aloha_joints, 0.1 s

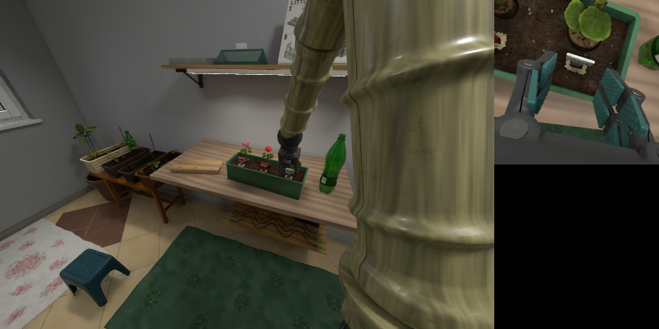R joints 159 3 -26 124 -29 -13 -123, 612 -520 159, 28 -37 -88, -80 -60 -1, 58. Torso joints 527. Base. Head -28 31. Camera 129 -42 578, 76 -40 -52, -47 -88 0
[2.780, 0.048, -0.456, 2.167, -0.512, -0.224, -2.155, 0.52, 0.527, 0.000, 0.000, 0.000, -0.488, 0.543]

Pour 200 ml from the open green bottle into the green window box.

[2.808, -0.031, -0.517, 2.243, -0.558, -0.085, -2.163, 0.88, 0.526, 0.000, 0.000, 0.000, -0.485, 0.543]
